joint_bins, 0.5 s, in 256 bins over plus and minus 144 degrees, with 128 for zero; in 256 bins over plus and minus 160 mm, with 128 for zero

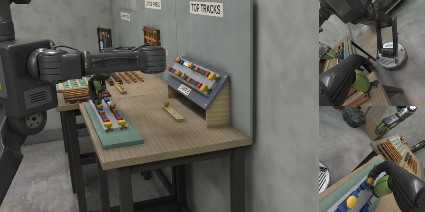R joints 87 42 -93 119 85 -51 2, 384 -31 68, 0 -1 -100, 24 97 -1, 16, tips 15 31 124, 24 62 125, 6 63 125, -10 40 59, -21 39 54. L joints 87 62 -91 86 124 -97 -106, 403 321 66, 0 0 -100, 66 75 0, 30, tips 15 -24 124, 24 -69 125, 6 -70 125, -10 -40 66, -21 -39 60. Torso joints 384. Base. Camera -781 -1276 516, 75 59 -28, 60 -80 -6

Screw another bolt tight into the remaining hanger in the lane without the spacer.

128 122 128 138 99 106 187 8 127 120 131 128 132 129 129 132 129 128 130 127 127 129 126 129 128 127 128 129 128 128 81 128 128 128 128 128 128 128 128 128 128 128 128 128 128 128 126 128 128 128
